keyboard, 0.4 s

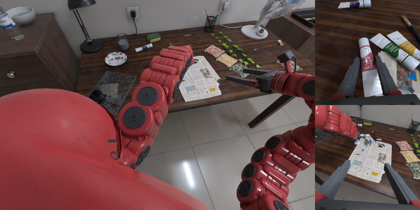R 321 383 413, -40 50 77, 89 0 46, 80. L 47 597 743, -31 68 66, 87 -7 48, 36. Camera 613, 0 82 57, 100 0 0

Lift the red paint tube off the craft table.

L> a2 f1 w3 x8
